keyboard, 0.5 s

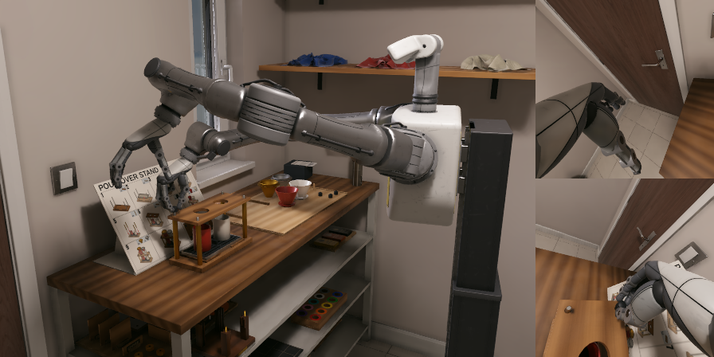R -291 509 1490, 0 100 0, -88 0 -47, 10, tips 16 35 134, 26 61 136, 7 62 135, -11 47 60. L -303 335 1192, 0 100 0, 90 -1 43, 104, tips 9 10 133, 25 -112 135, 7 -113 135, -11 -113 131. Base. Camera 1564, 0 27 96, 100 1 0

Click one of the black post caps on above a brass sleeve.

R> f5 x10 thumb 0 0 1
